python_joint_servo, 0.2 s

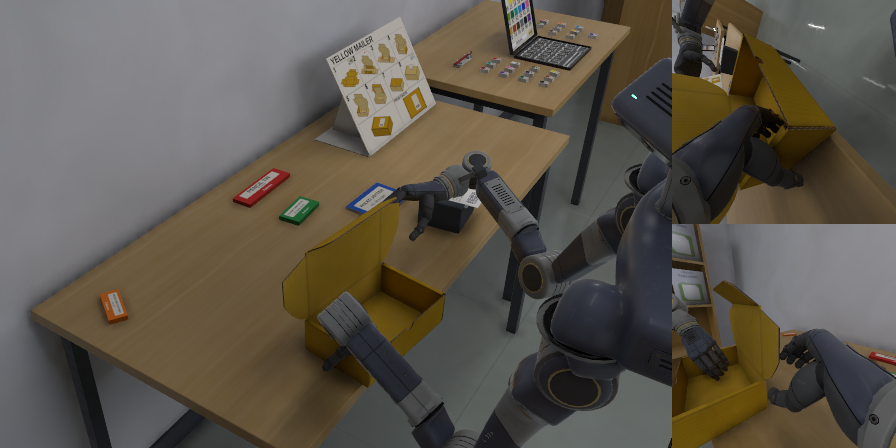R joints 20 40 13 66 71 -98 -36, 562 -204 130, -4 79 -61, 78 40 47, 47, tips 15 16 124, 21 77 125, 4 78 125, -12 78 121, -27 80 109. L joints 11 28 -17 91 41 -92 -89, 518 94 23, 44 3 -90, 12 99 9, 80, tips 14 -2 126, 20 -100 125, 4 -94 125, -13 -92 121, -28 -93 107. Torso joints 501. Base. Camera -26 977 1040, 44 -70 -57, -84 -54 1
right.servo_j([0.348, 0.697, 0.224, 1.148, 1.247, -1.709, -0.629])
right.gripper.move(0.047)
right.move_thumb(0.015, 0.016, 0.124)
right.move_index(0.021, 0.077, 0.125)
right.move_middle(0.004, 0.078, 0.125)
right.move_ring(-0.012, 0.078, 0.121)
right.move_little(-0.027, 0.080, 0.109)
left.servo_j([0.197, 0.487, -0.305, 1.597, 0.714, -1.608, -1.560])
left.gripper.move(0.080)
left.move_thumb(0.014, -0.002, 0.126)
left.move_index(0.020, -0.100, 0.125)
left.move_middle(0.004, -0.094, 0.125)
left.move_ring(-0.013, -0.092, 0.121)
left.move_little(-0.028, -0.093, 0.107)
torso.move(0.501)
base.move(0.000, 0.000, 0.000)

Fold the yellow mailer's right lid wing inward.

right.servo_j([0.344, 0.628, 0.232, 1.266, 1.253, -1.711, -0.614])
right.move_middle(0.005, 0.078, 0.125)
left.servo_j([0.193, 0.477, -0.314, 1.593, 0.688, -1.591, -1.561])
left.gripper.move(0.065)
left.move_thumb(0.015, -0.004, 0.126)
left.move_index(0.021, -0.095, 0.126)
